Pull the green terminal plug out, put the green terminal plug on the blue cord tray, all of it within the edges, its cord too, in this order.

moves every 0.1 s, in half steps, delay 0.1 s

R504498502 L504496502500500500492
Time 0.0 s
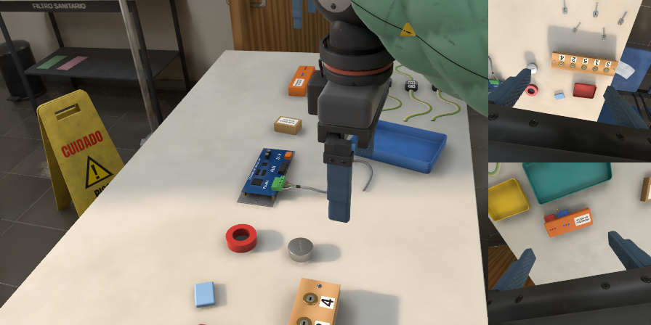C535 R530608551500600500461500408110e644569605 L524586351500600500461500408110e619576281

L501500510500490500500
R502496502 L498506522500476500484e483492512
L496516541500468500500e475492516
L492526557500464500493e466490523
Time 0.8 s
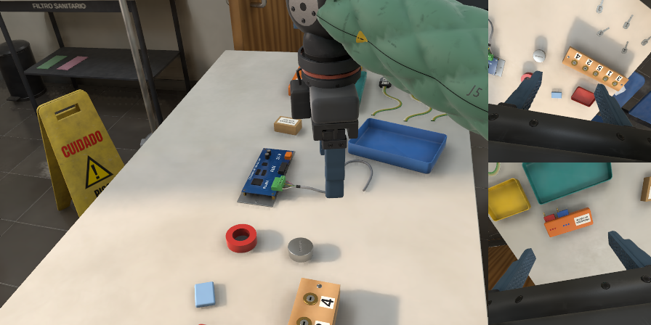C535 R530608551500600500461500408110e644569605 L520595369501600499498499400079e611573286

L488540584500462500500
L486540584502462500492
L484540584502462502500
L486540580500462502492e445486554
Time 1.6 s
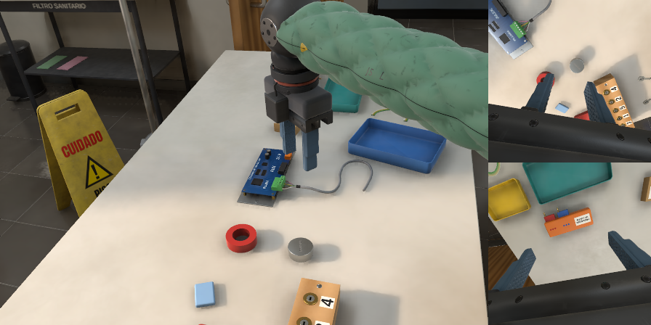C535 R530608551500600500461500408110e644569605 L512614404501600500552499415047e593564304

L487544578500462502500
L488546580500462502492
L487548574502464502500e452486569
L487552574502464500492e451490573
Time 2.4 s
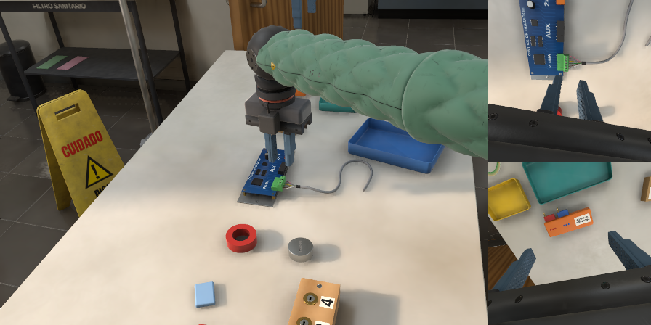C535 R530608551500600500461500408110e644569605 L506636433500600500589499455024e576560328

R504496500 L501516514500474500500e478534518
L502506504
hold
L502496502500500502500
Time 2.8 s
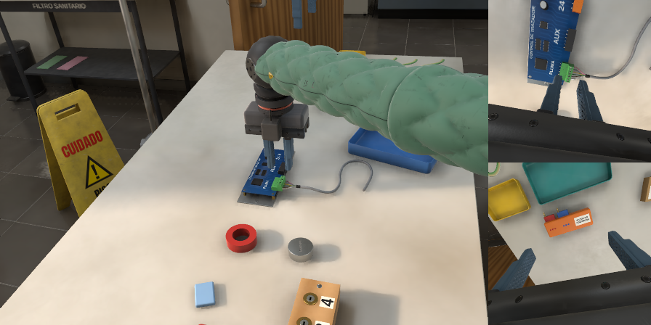C535 R530607550500600500461500408110e644569605 L506640435501600500595499469024e573564330

hold
hold
L502508500
L502526500
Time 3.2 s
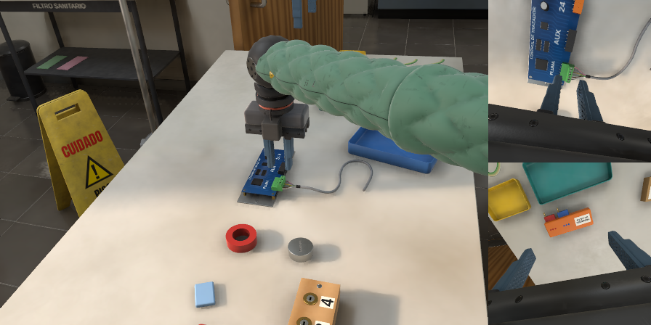C535 R530607551500600500461500408110e644569605 L505640436500600500595500469024e573564330

L504538498
L502536500
L502528500
L502518502
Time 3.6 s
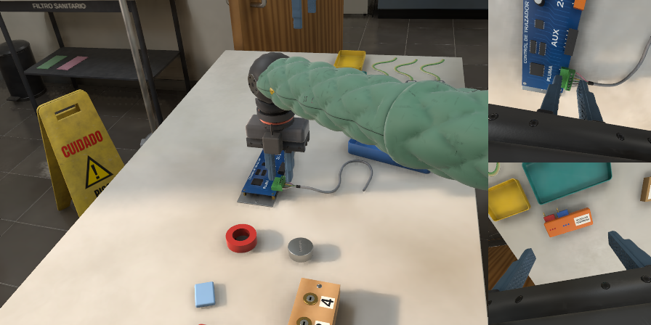C535 R530608550500600500461500408110e644569604 L505648435500600500595500469024e572567330

L504508502
hold
hold
L502500500500500500476
Le491500515
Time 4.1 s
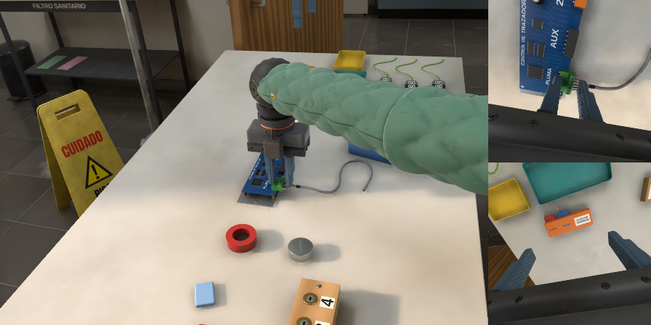C535 R530607551500600500461500408110e644569605 L505650435500600500595500469024e572569330

hold
L504500502500500498500
L502500502
L504500500
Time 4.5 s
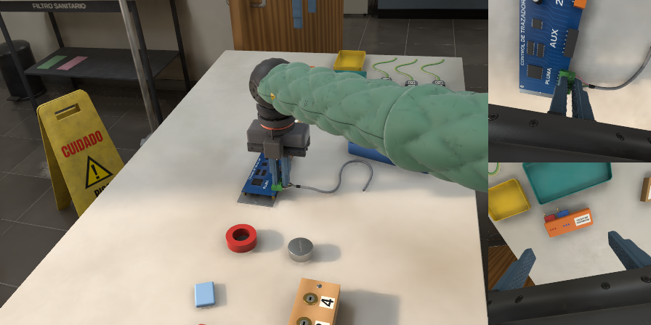C535 R530607550500600500461500408110e644569605 L506650435500600500595500469009e572568330

L510498499
L516498496
L525496493
L531496493
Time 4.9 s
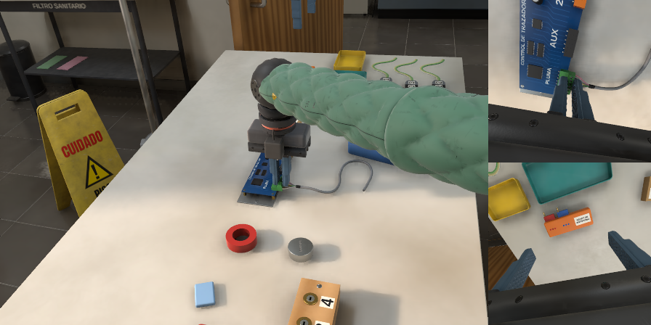C535 R530608551501600500461500408110e644569605 L506650435498600500595502469009e572568329

L537494490
R506494501 L533478491
L518454496e501488506
R500502502 L512430499e503476508
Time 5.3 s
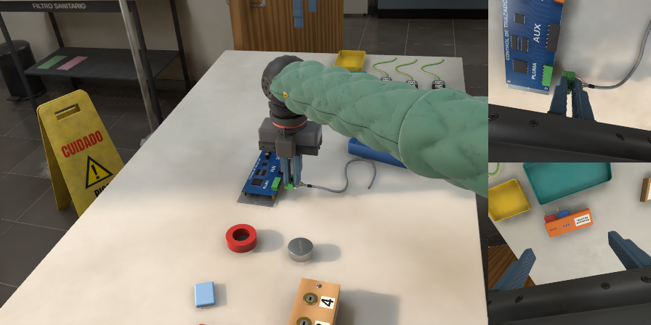C535 R531607550500600500461500408110e644568605 L511647433500600500595500469009e574568326

L510412499e505472508
L510396497500504500500e507472505
L510392497500510500500e507472505
L518394504500514500500e503470512
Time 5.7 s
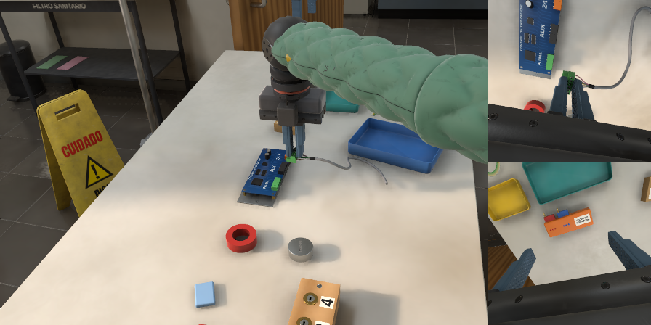C535 R530608551500600500461500408110e644569605 L513629433500600500594500467009e578562324

L530398517498516500500e500468520
L546414536498516500500e495468529
L560434554500518500500e490470537
R502496502 L569456566500518500500e486472542
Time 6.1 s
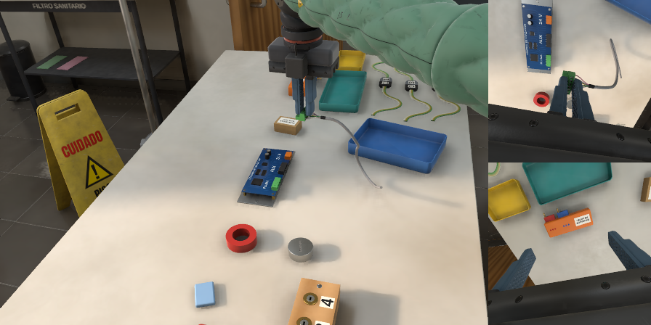C535 R530608551500600500461500408110e644569605 L520609438500600500590500456009e580555325

L573474569500518500500e483476548
L575486573500518498500e479480552
L578494577500520498500e475482557
L571498573500518500500e475486557
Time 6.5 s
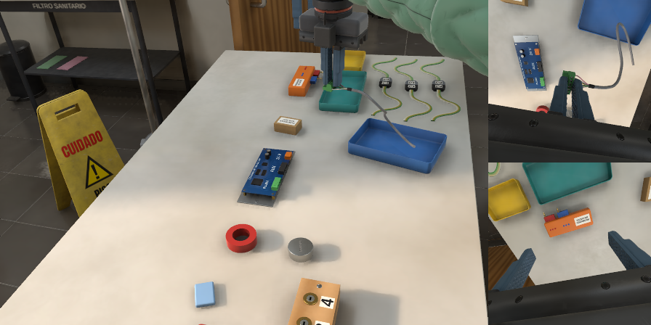C535 R530608551500600500461500408110e644569604 L535605453500600499583500445009e578549332

L565500566502518500500e477490554
L551500549502516500500e482494544
L536500535500512500500
L522498522500508500500
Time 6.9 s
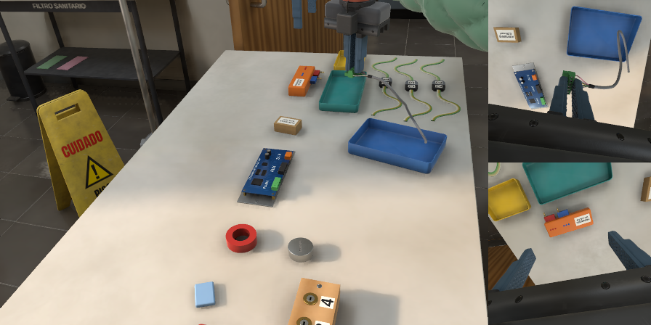C535 R530608551500600500461500408110e644569604 L546606465500600500576500435009e575545341

hold
L504496502
hold
hold
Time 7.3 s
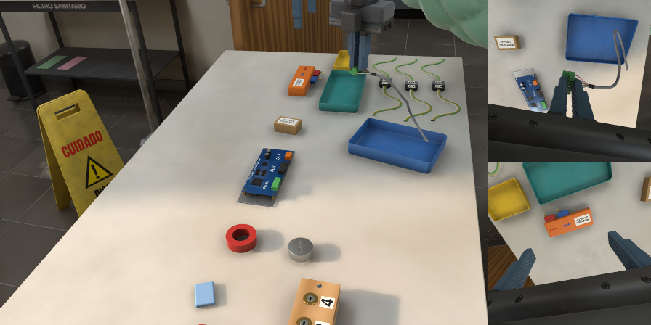C535 R530608551500600500461500408110e644569604 L548606467500600500574500433009e575544343

hold
L504496502
L504494502
L504494502
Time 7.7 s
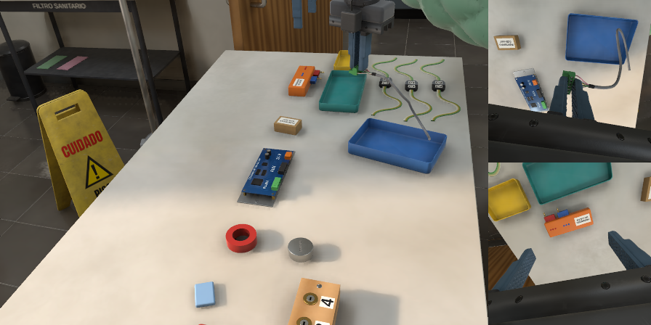C535 R530608551500600500461500408110e644569604 L548606467500600500574500433009e575544343

L504494502
hold
hold
hold
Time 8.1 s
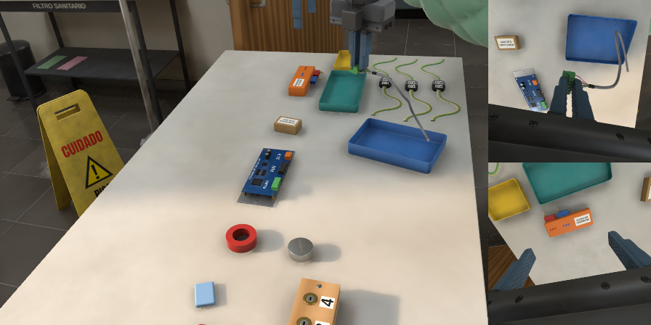C535 R530608551500600500461500408110e644569604 L549605467500600500574500433009e575544343

hold
hold
hold
hold
L502516502500502500500
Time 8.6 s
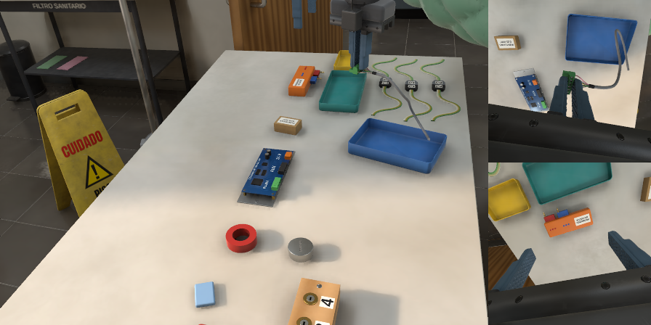C535 R530608551500600500461500408110e644569604 L549605467500600500574500433009e575544343

L504534504
L506546503500502500500
L509550505e483520516
L513554507e484520518
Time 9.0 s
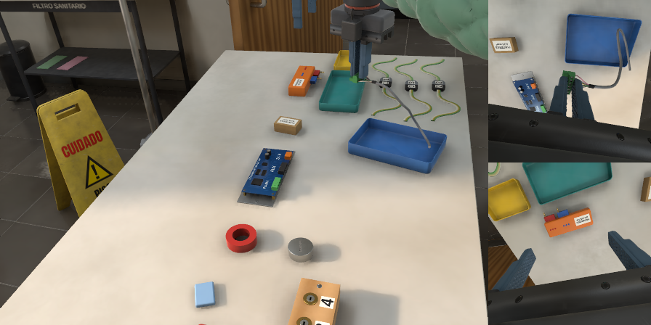C535 R530608551500600500461500408110e644569604 L549612467500600500573500432009e573547343

L517556508500502500500e482522520
L519560510500504500500e480524520
L519558510500504500500
L519558508500508500500
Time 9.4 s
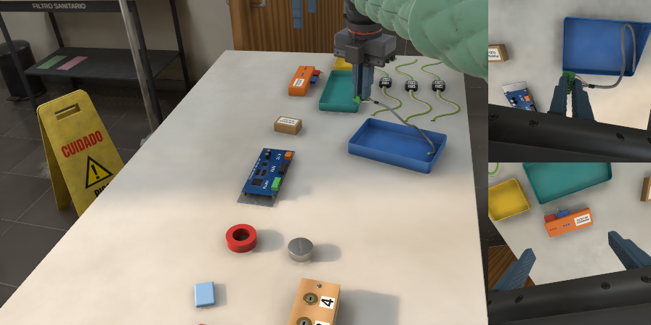C535 R530607551500600500461500408110e644569604 L551624469500600500572500431009e571550345

L519560508500512500500
L519558508500516500500
L519556506500520500500e480530520
L515550505502524500500e484526518
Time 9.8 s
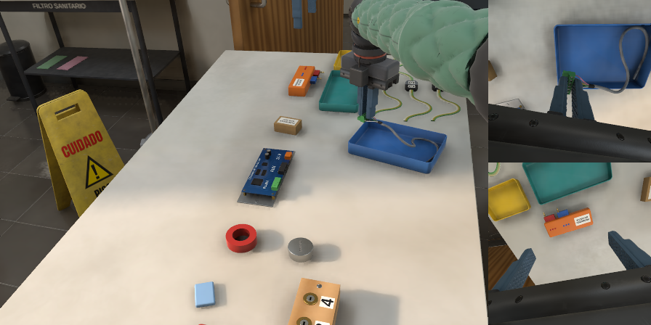C535 R530608551500600500461500408110e644569604 L555637470500600499566499425009e567556348

L514546503502528500500
L510540501500530500500
L506534499500528500500
L504526500500524500500
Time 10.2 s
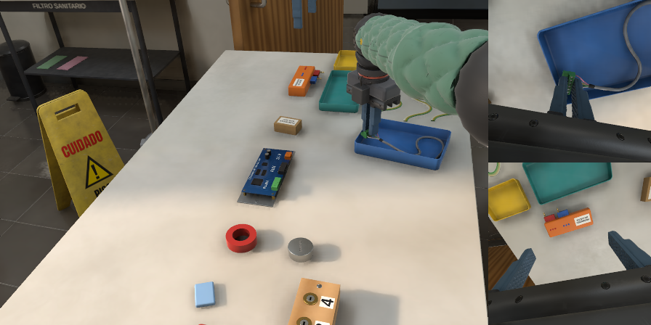C535 R530607551500600500461500408110e644569604 L557648471500600500550500414009e565560349

L504518500500518502500
L504510500500512502500
hold
hold
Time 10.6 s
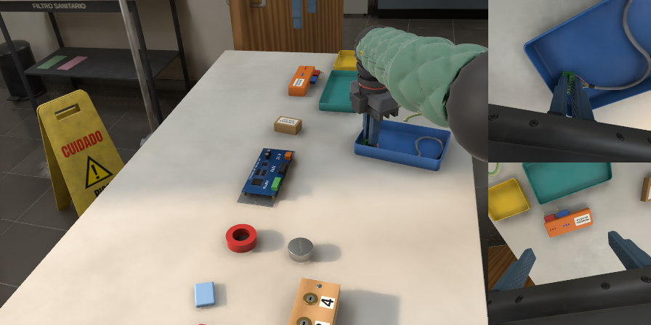C535 R530608551500600500461500408110e644569604 L557653471500600500538500407009e564563349

L502498502500500500510
L502498502500500500508
hold
hold
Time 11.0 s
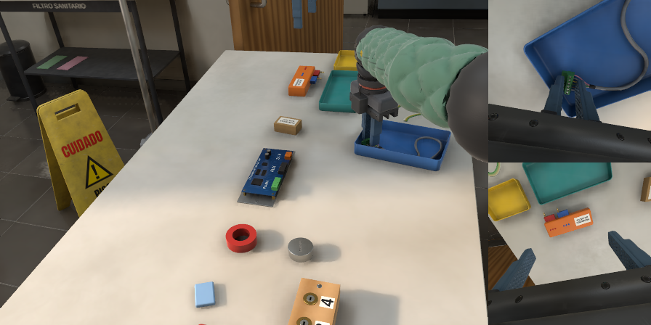C535 R530608551500600500461500408110e644569604 L557653471500600500537500407016e564563349

L502492500
L502478500
L502460502e503484506
L502432502
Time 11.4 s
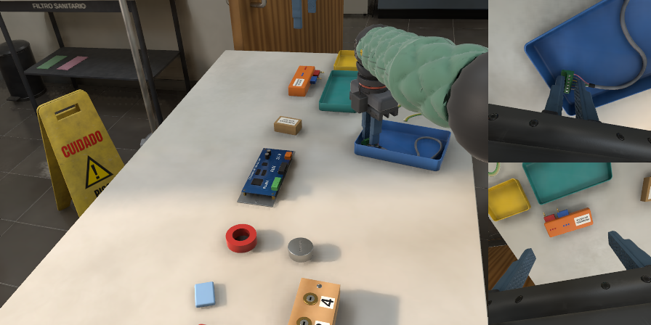C535 R530608551500600500461500408110e644569604 L557651471500600500537500407017e564563349

L502408502
L502396500e512468503
L502398500e513466505
L502408502e511470505
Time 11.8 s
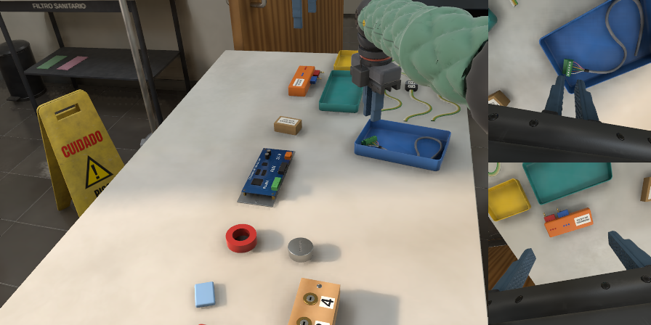C535 R530607551500600500461500408110e644568604 L557635471500600500537500407017e568556347

L504432502e505482508
L502462500e499494510
L502486500e495500511
hold
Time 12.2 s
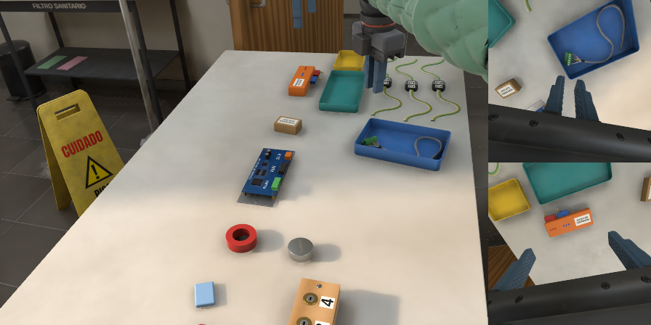C535 R530607551500600500461500408110e644569604 L557620471500600500537500407017e571550346

hold
hold
hold
hold
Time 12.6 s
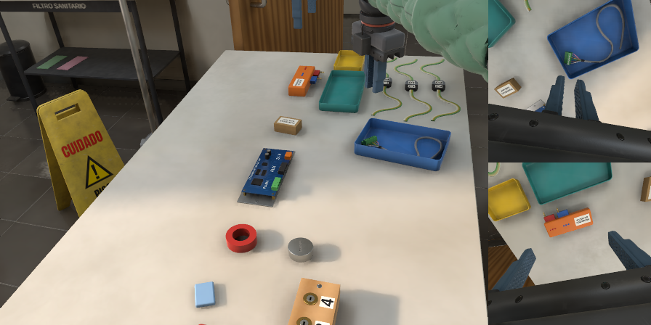C535 R530608551500600500461500408110e644568604 L557620471500600500538500407017e571550346

hold
hold
hold
hold
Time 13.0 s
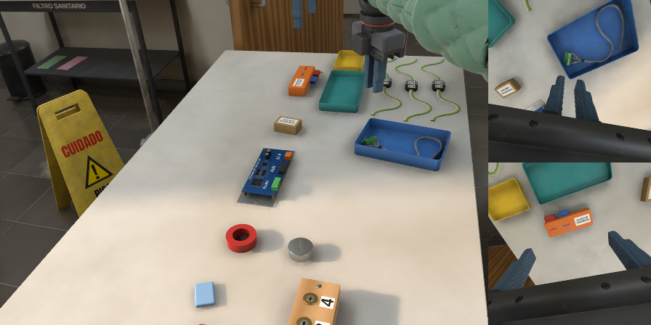C535 R530608551500600500461500408110e644568604 L557620471500600500538500407017e571550346

done
